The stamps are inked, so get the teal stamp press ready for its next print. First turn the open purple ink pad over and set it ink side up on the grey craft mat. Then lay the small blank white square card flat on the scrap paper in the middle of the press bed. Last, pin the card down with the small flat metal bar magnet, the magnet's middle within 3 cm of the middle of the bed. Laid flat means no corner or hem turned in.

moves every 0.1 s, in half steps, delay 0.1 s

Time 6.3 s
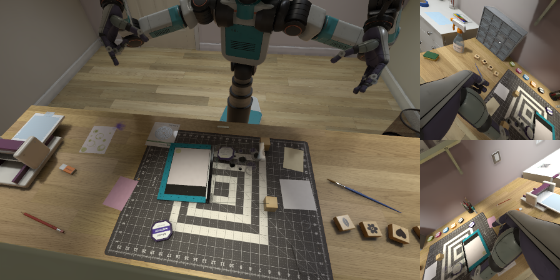C553 R439577387569555453431530435064t515490622i516603619m507536587r491532579l481532572e407606478 L598588369423553466441459569085t515510622i518397619m504424621r487419622l472411604e664609444

Lm502528471r504537463l509547467
Lr503515473
Lm501503494r501504488l502505488
Lm500501498l501501498
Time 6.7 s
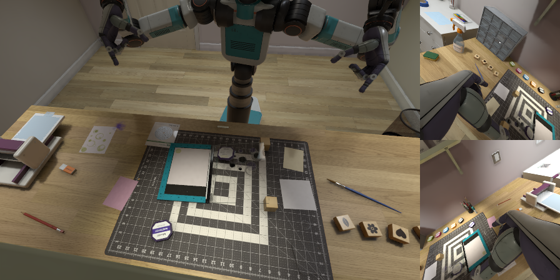C553 R439577387569555453431530435064t515490622i516603619m507536587r491532578l481532571e407606478 L598588369423553466441459569065t515510622i516397619m506463588r491468582l481466575e664609444

R510506497502502502500t500504500i499497501 Lr500501498l501501498
R523516490506506503500t500505500i499496501 Lr500501498
R537524483508510503500t500502500i500499500 Lr500500498
R544530478511512505500t500511502i500490503m500499498r500499498l501500498 Ll501500498
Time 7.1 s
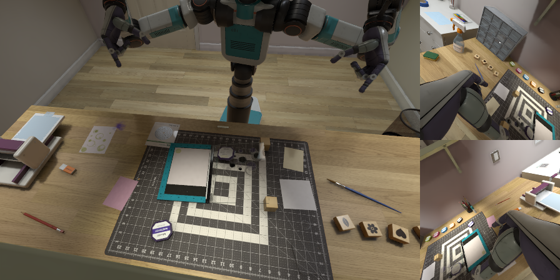C553 R442579385566558452428531438059t515494622i515600620m507536587r491532578l481532571e407606474 L598588369423553466441459569065t515510622i516397619m506464587r491469579l481468572e664609444

R552536475513514507500t500501500i500502500m499500500r500499500l501500500 L500498502
R560542470515516507500i500501500
R569548466517518508500i500503499m500501501r500500501
R575552463517518508500e523480428
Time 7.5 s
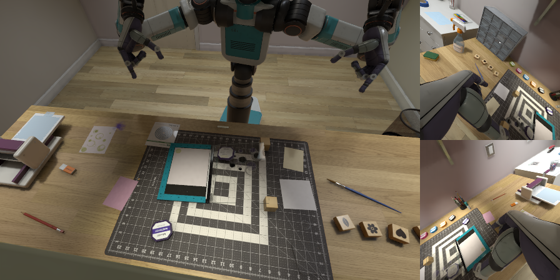C553 R453588379558565451420533450056t515496622i515599620m506536587r491531578l482532570e411606461 L598588369423553466441459569065t515510622i516397619m506464587r491468578l481468571e664609444

R577554463517520508500e522458434
R577554463519520510500e526448429
R579556461519520510500e537446422 L500500500
R579558461519520508500e549446419
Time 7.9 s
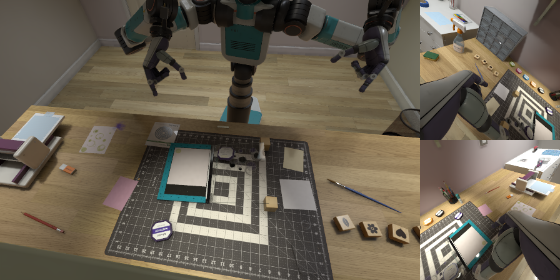C553 R470601370546576453412533467057t515495622i515599620m506537587r491531579l482532570e418596445 L598588369423553466441459569065t515510622i516397619m506464587r491468578l481468571e664609443

R579556463519520508500e555444421
R577556463521522510500e569442417
R577556461521522510500e579442420
R577556461519520508500e590448425
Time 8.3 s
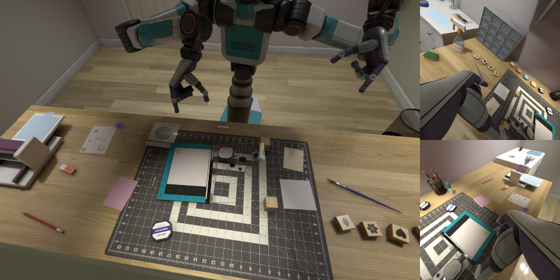C553 R487614362533585459405530486057t515495622i515599620m506537587r491531579l482532570e432583427 L598588369423553466441459569065t515510622i516397619m506464587r491468578l481468571e664609444

R577554463517520508500e598460431
R575554463517520508500e603482436
R563554466517518508500e598504447
R549554469515516507500 L500498500
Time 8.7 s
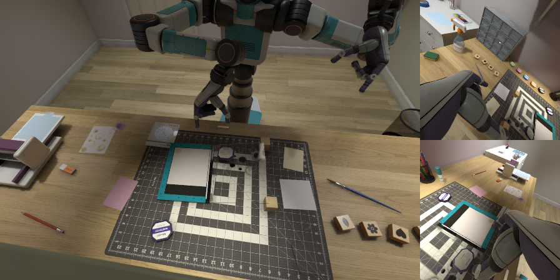C553 R503626354521592467403524505057t515495622i515599620m506537587r491531579l482532570e454579413 L598589369423553466441459569065t515510622i516397619m506464587r491468578l481468571e664609444

R536552475511512505500
R524552482508508503500
R513548487506506503500
R509538489504506502500
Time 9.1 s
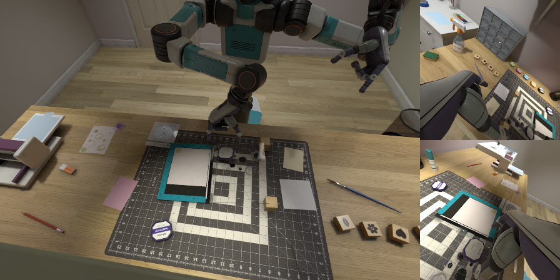C553 R509638349515595473403519515057t515495622i515599620m506537587r491531579l482532570e466585408 L598588369423553466441459569065t515510622i516397619m506464587r491468578l481468571e664609444

R505524493502504502500
R502510498
hold
hold
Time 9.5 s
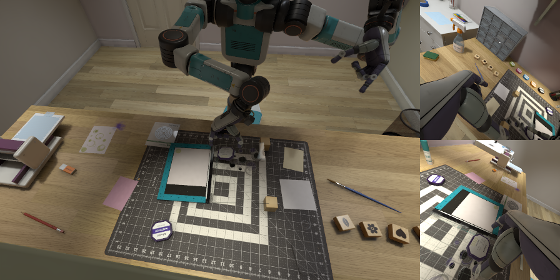C553 R510643347513596475403517518057t515495622i515599620m506537587r491531579l482532570e468587408 L598588369423553466441459569065t515510622i516397619m506464587r491468578l481468571e664609444

hold
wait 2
R500498502
hold
hold
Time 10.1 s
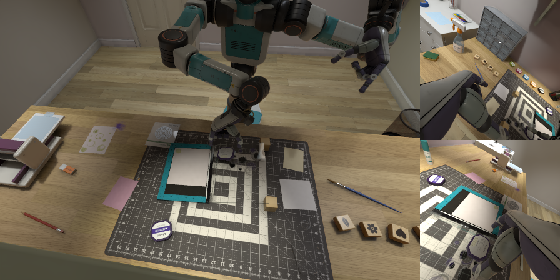C553 R510643347513596475403518517057t515495622i515599620m506537587r491531579l482532570e468587408 L598588368423553466441459569065t515510622i516397619m506464587r491468578l481468571e664609444

hold
hold
R500500500 L500500500
R500498500
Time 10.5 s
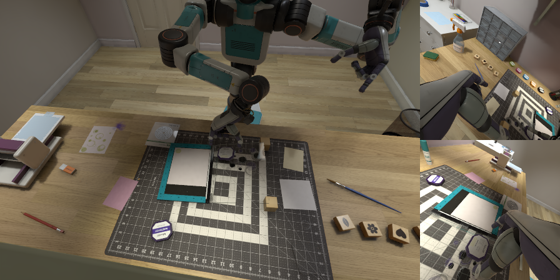C553 R510642348513596475403518518057t515495622i515599620m506537587r491531579l482532570e468587408 L598588369423553466441459569065t515510622i516397619m506464587r491468578l481468571e664609444

hold
hold
R500500500
R500500502
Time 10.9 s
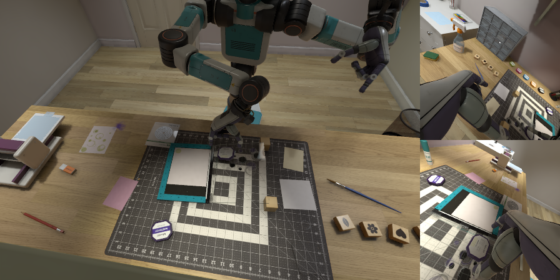C553 R510642347513596475403518517057t515495622i515599620m506537587r491531579l482532570e468587408 L598588369423553466441459569065t515510622i516397619m506464587r491468578l481468571e664609444

hold
hold
hold
hold
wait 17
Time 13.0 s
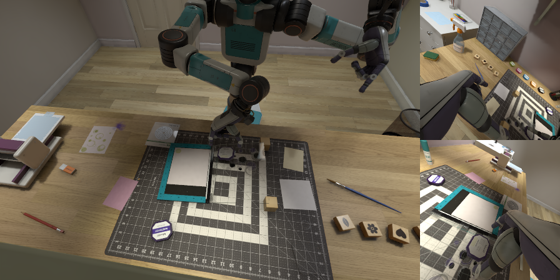C553 R510642347513596475403518518057t515495622i515599620m506537587r491531579l482532570e468587408 L598588369423553466441459569065t515510622i516397619m506464587r491468578l481468571e664609444

R500498502 L500498502
hold
hold
hold
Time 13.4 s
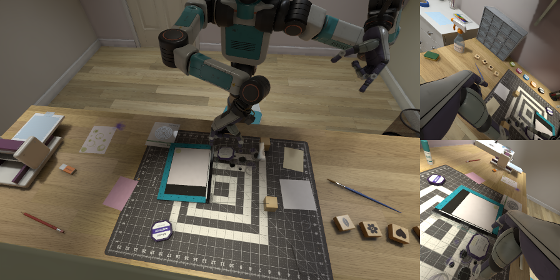C553 R511642347513596475403518517057t515495622i515599620m506537587r491531579l482532570e468587408 L598588369423553466441459569065t515510622i516397619m506464587r491468578l481468571e664609444

hold
hold
hold
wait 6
R502512498i500504499
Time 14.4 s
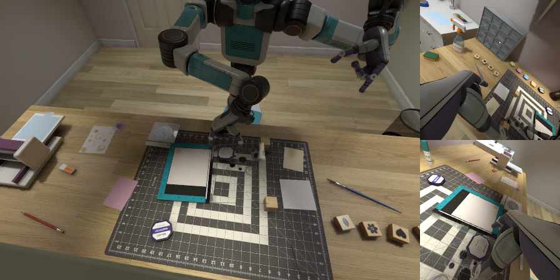C553 R510642347513596475403518518057t515495622i515599620m506537587r491531579l482532570e468587408 L598588369423553466441459569065t515510622i516397619m506464587r491468578l481468571e664609444

R503526494t500504500i500501500
R503532492t500505500i500499501
R505530493i500497501e512510497
R504526498t500505500i500496501
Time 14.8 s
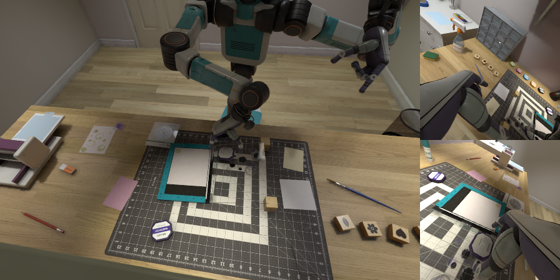C553 R511648346513596475403517518054t515499622i515600620m506537587r491531579l482532570e470590407 L598588369423553466441459569065t515510622i516397619m506464587r491468578l481468571e664609443

R504518496t500505500i500496501
R502512496
Rt500503500
Rt500503500
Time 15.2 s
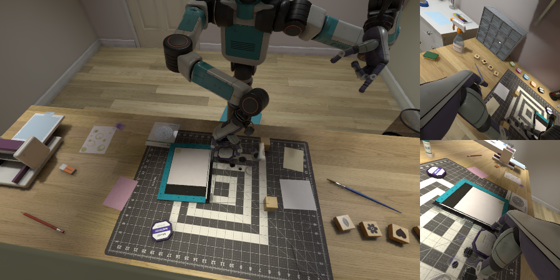C553 R511652345513596475403517518047t515504622i515596621m506537587r491531579l482532570e471592407 L598588369423553466441459569065t515510622i516397619m506464587r491468578l481468571e664609443

Rt500503500i500499500
R500498500
Rt500502500
Ri500502500
hold
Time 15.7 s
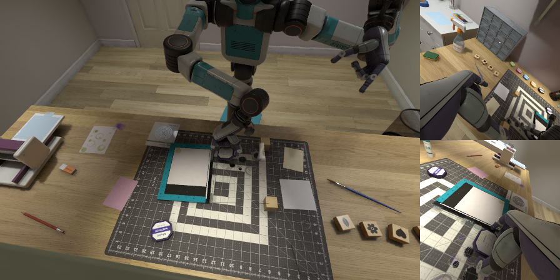C553 R511652345513596475403518518043t515507622i515595621m506537587r491531579l482532570e471592407 L598588369423553466441459569065t515510622i516397619m506464587r491468578l481468571e664609443

Rt500501500i500501500
Rt500501500i500497501
Rt500501500i500496501
Ri500495501
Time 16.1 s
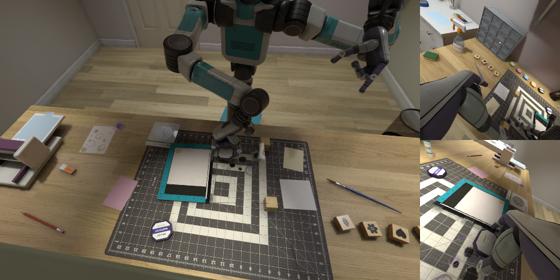C553 R511652345513596475403518517042t515508622i515595621m506537587r491531579l482532570e471592407 L598588369423553466441459569065t515510622i516397619m506464587r491468578l481468571e664609443

Ri500495501
hold
Rt500496500i500497501
Ri500496501
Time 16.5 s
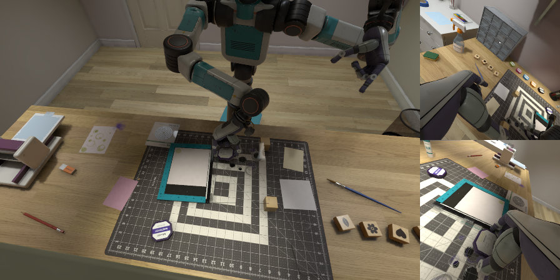C553 R511652345513596475403518517039t515509622i515589622m506537587r491531579l482532570e471592407 L598588369423553466441459569065t515510622i516397619m506464587r491468578l481468571e664609443

Ri500495501
Ri500495501
Ri500494500
hold
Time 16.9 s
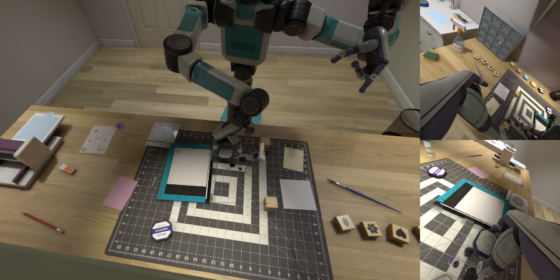C553 R511652345513596475403518518040t515505622i516584623m506537587r491531579l482532570e471592407 L598588369423553466441459569065t515510622i516397619m506464587r491468578l481468571e664609443

Ri499496500
Ri500494500
Ri500494500 L500500500
Rt500505500i500496500m500499499r500500499 L498500500
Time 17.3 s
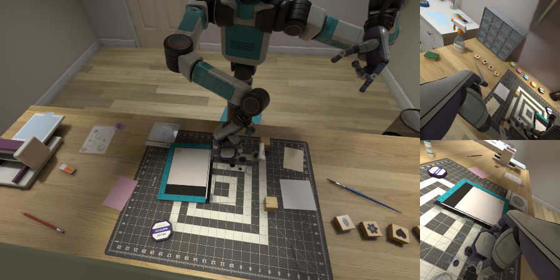C553 R512652345513596475403518517038t515504622i515579623m506537587r491531579l482532570e471592407 L598588369423553466441459569065t515510622i516397619m506464587r491468578l481468571e664609444

R498492502498500498500t500511500i500493500m500498497r500499497l501500498 L496500498496502500500t500496500i499503501
R500480502t500515499i501488499m500498496r500499496l502499496 L494500499492506501500t500495500i499504501
R500466502494498499500t500512499i501486499m500498496r500499496 L492502499486510501500t500495500i500504501
R502458504492498497500t501512499i502485499m500498496r500499496l502499496 L492504497482512502500t500495500i500503501
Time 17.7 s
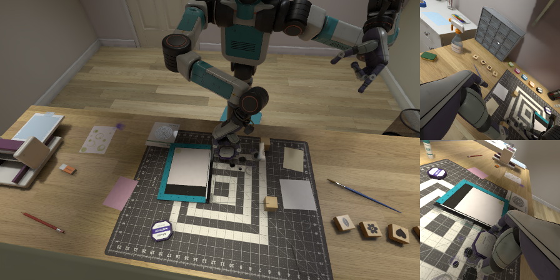C553 R511649345514595473403519517034t515507622i515579623m506535584r491530576l483532567e469590408 L597588368421552466443461573059t515506622i515400620m506464587r491468578l481468571e663612445

R507456505487498493500i501485499m500498496r500499496l501499496 L490504497480514502500i501500500
R511460509483496492500m500499496r500499496l501499496 L488504495478514504500i500501500
R513466513479496490500t500511499m500499496r500499496l501499496 L485504493476516504500i500502501
R518470516475494488500m500499496r500499496l501500497e467486511 L483506493474520502500i500499500
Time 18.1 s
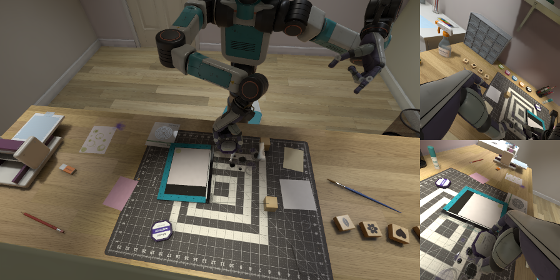C553 R513640346519591463404525512033t516508623i515579623m506533579r492529572l483530562e463587409 L594589367417545467452472583054t515502622i516402620m506464587r491468578l481468571e661620449

R522472520473494486500m500499496r500499496l501500497e469516511 L483506493470520503500i500499500
R524472522471494487500m500499496r500499496e471566513 L485506491470520505500
R524472520468494485500e479594516 L483508492472522505500t500494500i500505501m500501499r500501499l501500499
R524470518466494485500m500500497r500500497l500501499e488588517 L481506492472522505500t500499500i500501500m500500499r500501500l501500500
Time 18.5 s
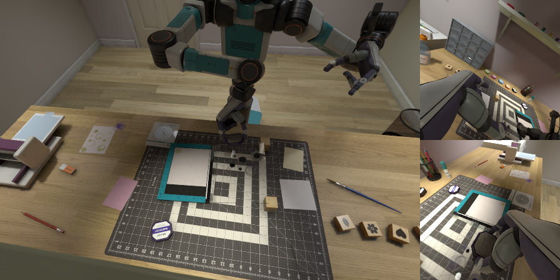C553 R518633350530579446407536501032t515508623i515578623m507532574r492528568l484530558e457598412 L590591365411536472467491594054t515501622i516401620m506464587r491468578l481468571e657629454

R524470520466494485500e494578519 L483504492470520505500t500498500i500501500
R524472520468494485500e498570518 L483506492470520503500t500493501i500506502m500501498r500500498l501500499
R524472520468494485500m500501498r500500497e500562520 L483506492470520503500t500485500i500515502m500502496r500501496l501501496
R526472520468494485500e502558520 L483508492472520505500t501476499i501523502m500502496r500501496l502501496
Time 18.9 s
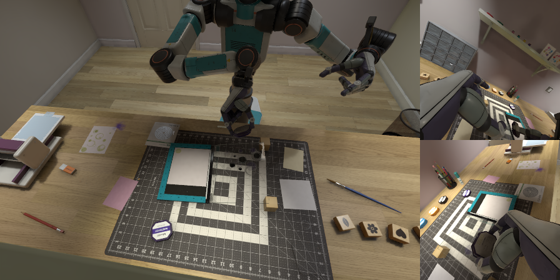C553 R524626353541560431412545487032t515508623i515578623m507532572r492528566l483531557e456613416 L586592364406528480482511598044t515495623i516407622m506464585r491469577l482468569e652636455

R526472520466494485500e504554520 L483506492472520505500t500509499i500494498m500499502r500499501l500499502
R526472520466494485500e506552520 L483504492470520503500i500486498m500498504l500499502
R524472518468494485500e508550521 L483506492470522503500i499485498l500499502
R526474516469492487500e510550521 L483508490472522503500l500500502
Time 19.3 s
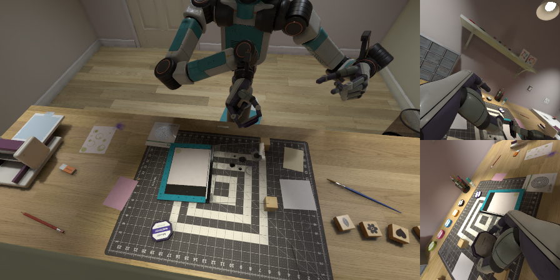C553 R530619357550536421418550472032t515508623i515578623m507533570r492528565l483531557e457624421 L582593362403522489497532595047t515497622i516407621m506464586r492468577l482468569e646644450

R528472518467492487500t499511498i502486499r500501498e510548523 L483506492470520503500
R528472518466494485500e512548525 L483506492470520503500
R526472518468494485500e515548527 L481506492470520503500
R526474516470494485500e517548527 L481506490470520503500
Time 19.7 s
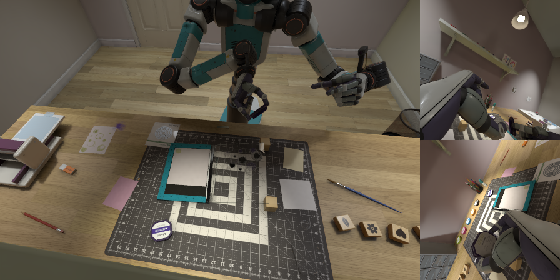C553 R536612361556511418425549455032t515508623i515578623m507533570r492528565l483531557e460634426 L578594360402519500510552585052t515501622i515404621m506464587r492468578l482468570e637651442

R522474516471494487500e517546527 L481504490472520505500
R519478514473494488500e517542529 L481504490472522505500
R517480512477496490500e517538527 L481504492470522503500
R515482511479496490500e518532524 L481504492470520503500
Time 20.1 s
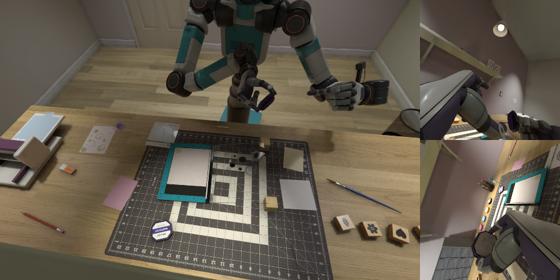C553 R541606364560489421432545442032t514509623i515579623m507533570r492529564l483531557e464643431 L574596358402517512520570569052t515501622i515404621m506464587r492468578l482468570e627655431

R513486509483496492500e516528521 L481504492472520503500
R511488507487498493500e514522517 L479506492472520503500
R508492503492498497500e509514513 L472506497474518502500
Re503506508 L462508503478516502500
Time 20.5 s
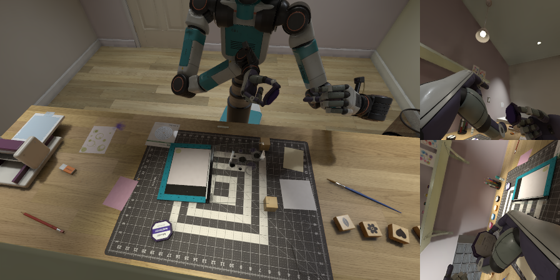C553 R543603366561477424436542436032t514509623i515579623m507533570r492529564l483531557e467648435 L569597357404518523527583548052t515501622i515404621m506464587r492468578l482468570e619655421

R498498502498500498500t501510499i501486499 L455510510480514502500
L451510515482512502500
R500500500500500500500 L455508514486510501500
L461508514490508501500
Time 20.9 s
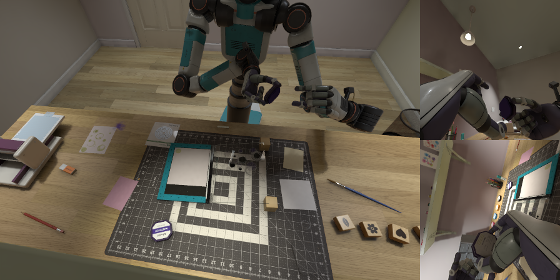C553 R543603366561475424436542435032t515508623i515579623m507533570r492529564l483531557e467649436 L559599359407521530530589533052t515501622i515404621m506464587r492468578l482468570e611656417

L475506508494504501500
L491500507
L498500502498500500500
R498500500 L500500498
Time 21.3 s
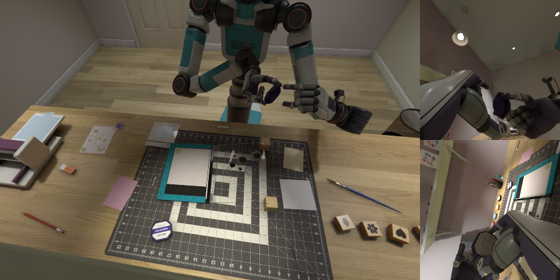C553 R544603366561475424436542435032t515508623i515579623m507533570r492529564l483531557e467649436 L555600361408522532531591528052t515501622i515404621m506464587r492468578l482468570e609657417

hold
L498498500i500497499
L492500505502504502500t500496500i500499500
L481502510502508502500t500495500
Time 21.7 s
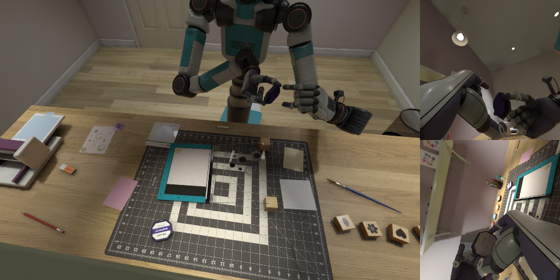C553 R543603366561476424436542435032t515508623i515579623m507533570r492529564l483531557e467649436 L555600361408521532531591528053t515501622i515403620m506464587r492468578l482468570e609657417

L475504512502508502500t500495500
L473504513502508502500t500496500i500503501
L475506512502506502500t500496500i500504501
L477504510i500505501
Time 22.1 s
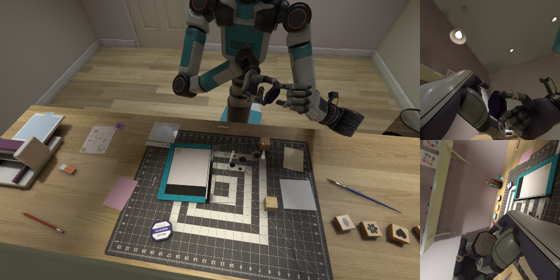C553 R544603366561476424436542435032t515508623i515579623m507533570r492529564l483531557e467649436 L549601363410519538531591528046t515495622i515405621m506464587r492468578l482468570e605658417

R500498500 L485502507t500498500i500505501
Lt500498500
hold
Rt502510499 Li500503500
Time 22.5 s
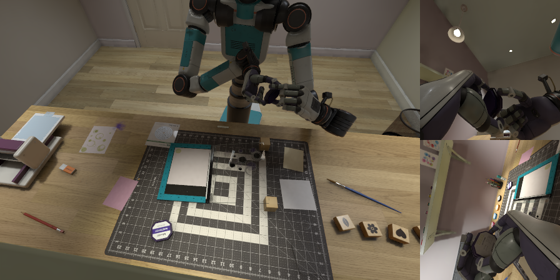C553 R544603366561476424436542435032t515508623i515579623m507533570r492529564l483531557e467649436 L547602364410519539531591528041t515492622i515410622m506464587r492468578l482468570e604659418

Lt500499500
Lt500499500i500502500
Lt500499500i500505501
Lt500498500i500508501
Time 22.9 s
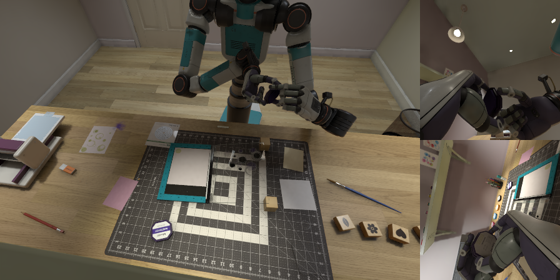C553 R544603366561476424436542435032t516508623i515578623m507533570r492529564l483531557e467649436 L547602364410519539531591528038t515491622i515413622m506464587r492468578l482468570e604659418

Li500510500
Rt499511498 Lt500498500i500501500
Lt500498500
Lt500498500i500499500
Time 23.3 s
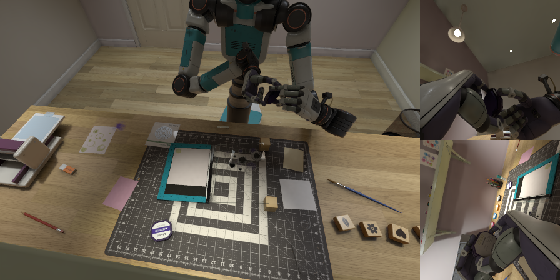C553 R543603366561476424436542435032t515508623i515579623m507533570r492529564l483531557e467649436 L547602364410519539531591528033t515488622i515418623m506464587r492468578l482468570e604659418

Lt500497500
Lt500496500
hold
Lt500501500i500504500
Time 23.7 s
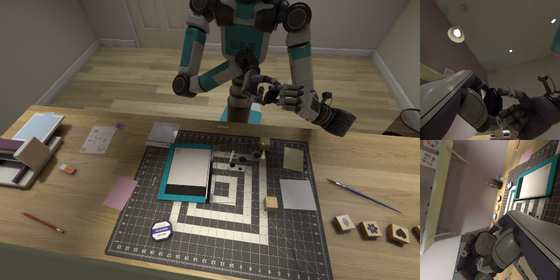C553 R543603366561476424436542435032t515509623i515579623m507533570r492529564l483531557e467649436 L547602364410519539531591528031t515486622i515416623m506464587r492468578l482468570e604659418

Rt501507499i501490499l501500500 Lt500497499i500509500m500501499r500501499l501500499
Rt500502500i500497500r500500499l501500500 Lt501491499i501514500m500502496r500501496l501501497
Rt500499500i500501500r500500501l500500501 Lt501488499i501514500l502501496
Rr499500500l500500501 Lm500502496r500501496l502501496
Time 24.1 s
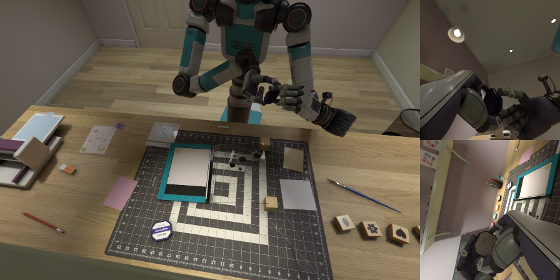C553 R543603366561476424436542435033t514508623i515580623m507533570r493529564l484531557e467649436 L547602364410519539531591528029t515486622i515420623m506465584r492469576l482469568e604659418

Rt501499500r500500499 Lt501487498i501513499m500502496r500501496l502500496
Rt501499500i500501500r500500499 Lm500502496r500501496l501501496
Rt501496500i500503500 Lm500501496r500501496l501501496
Rt501494499i501508499m500501506r500500503l500500502 Lm501501496r500501496l501500496
